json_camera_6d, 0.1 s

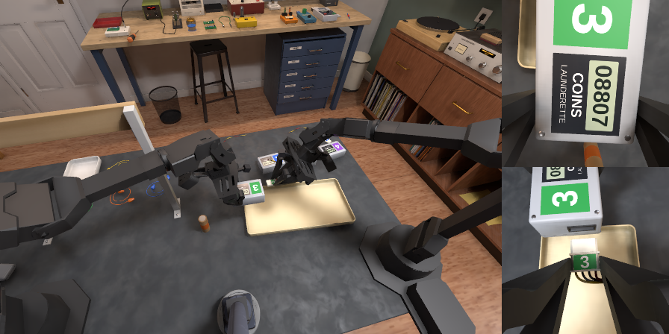R 72 37 642, -54 65 53, -17 -71 68, 22. L -38 75 633, 24 63 74, 18 72 -67, 60. Camera 664, 0 -65 -76
{"right": {"position": [0.072, 0.037, 0.642], "rotation": [-0.822, -0.280, -0.496, -0.171, -0.709, 0.684], "gripper": 0.022}, "left": {"position": [-0.038, 0.075, 0.633], "rotation": [0.955, -0.290, -0.060, 0.176, 0.719, -0.672], "gripper": 0.060}}

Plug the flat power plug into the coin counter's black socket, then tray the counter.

{"right": {"position": [0.071, 0.038, 0.642], "rotation": [-0.828, -0.280, -0.486, -0.163, -0.709, 0.686], "gripper": 0.017}, "left": {"position": [-0.038, 0.075, 0.633], "rotation": [0.955, -0.290, -0.059, 0.176, 0.718, -0.673], "gripper": 0.050}}
